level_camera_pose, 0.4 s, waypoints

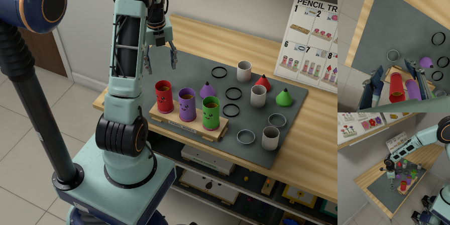R -110 1054 1167, 0 100 -2, 97 0 23, 75. Base. Camera 1189, -6 74 67, 100 8 0
R472763542500600498597500523075 B500500500

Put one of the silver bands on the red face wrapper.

R472790544500600499596500527075
